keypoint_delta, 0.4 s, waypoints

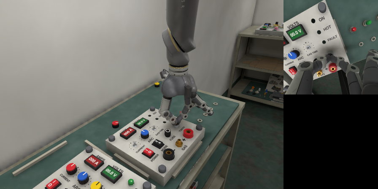R 106 408 563, 2 100 1, 93 -2 38, 0, tips 0 -12 175, 30 116 164, 0 6 176, -30 118 163. Base. Camera 501, -2 48 88, 100 5 0

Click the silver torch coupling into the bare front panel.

R499515503505501500504500500t500506499i500502498m500493499r500500500 B500500500
